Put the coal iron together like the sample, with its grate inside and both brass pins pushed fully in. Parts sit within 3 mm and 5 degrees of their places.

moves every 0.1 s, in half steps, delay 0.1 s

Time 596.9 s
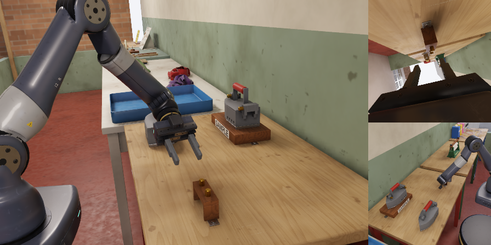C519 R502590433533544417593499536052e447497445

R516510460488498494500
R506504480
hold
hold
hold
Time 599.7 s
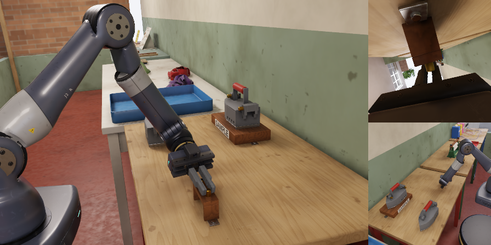C519 R512600414535533413593500538012e460505442

R498464498
R500452498
R498448498
R496446500502502500500
R486448514510510496500
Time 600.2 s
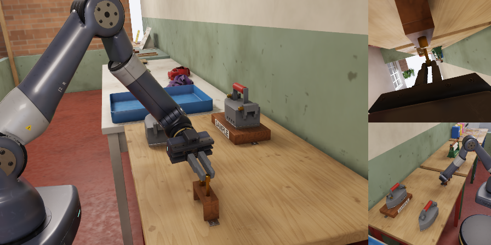C519 R512590415535534413593500538012e455499439

R472452532522518492500
R460468550530526488500
R452484558536534486500
R450496564540536486500
R450500564540536486500
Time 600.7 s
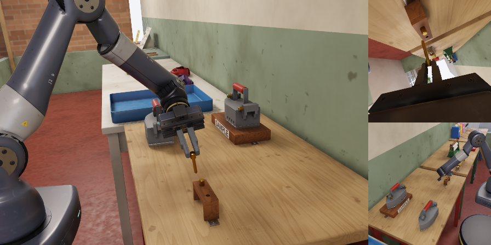C519 R503581427520552417598484514012e446490436

R450502564540536486500
R450504566540536486500
R452506566540536486500
R454508566540536486500
R454510566540536486500
